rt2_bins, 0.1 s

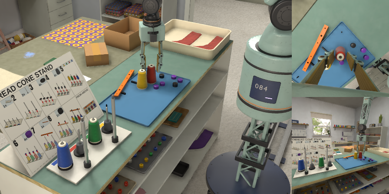R 200 -565 91, 0 0 -100, -61 79 0, 58. Base. Camera 1592 202 931, -73 -42 -54, -50 87 1

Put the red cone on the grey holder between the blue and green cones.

0 128 128 127 128 128 128 171 128 128 128
